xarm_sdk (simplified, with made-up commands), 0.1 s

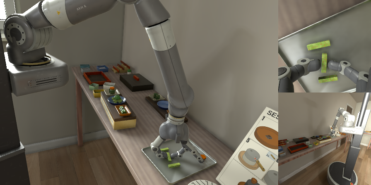R 395 -435 9, 0 0 -100, 77 -64 0, 15, tips 0 -20 158, 30 119 162, 0 18 160, -30 125 157. Base. Camera -198 -781 580, 67 62 -40, 70 -70 9
arm.set_servo_cartesian([394.7, -435.1, 8.6, 179.8, 0.0, 50.1])
arm.set_gripper_position(83)
arm.move_thumb(0.0, -20.3, 157.6)
arm.move_index(30.3, 119.3, 161.7)
arm.move_middle(0.0, 17.7, 160.3)
arm.move_ring(-30.3, 124.7, 156.8)
base.move(0.0, 0.0, 0.0)

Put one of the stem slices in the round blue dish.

arm.set_servo_cartesian([394.7, -435.2, 8.5, 179.9, 0.0, 50.1])
arm.move_thumb(0.0, -20.0, 157.9)
arm.move_index(30.3, 122.8, 158.6)
arm.move_middle(0.0, 17.9, 160.3)
arm.move_ring(-30.3, 124.4, 157.3)
